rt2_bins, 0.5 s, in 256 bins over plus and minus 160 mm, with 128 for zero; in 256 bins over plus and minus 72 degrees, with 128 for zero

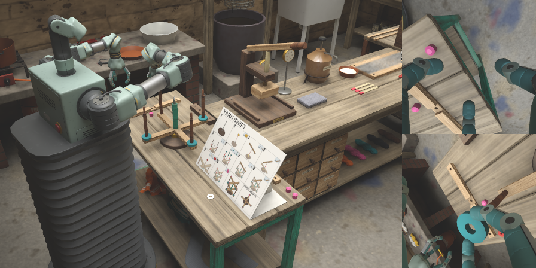R 573 172 1027, 45 32 -84, -85 -13 -50, 84, tips 0 -88 145, 7 6 147, -47 26 148. L 530 551 894, 0 0 -100, 14 99 0, 72, tips 0 44 147, 38 -22 147, -38 -22 147. Base. Camera -501 -1344 1959, 54 62 -56, 75 -66 -1

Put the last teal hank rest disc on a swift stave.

0 129 127 111 128 128 128 132 128 128 128 128 128 128 128 128 128 128 128 128 128 128 128 124 128 128 128 128 128 128 128 128 128 128 128 128
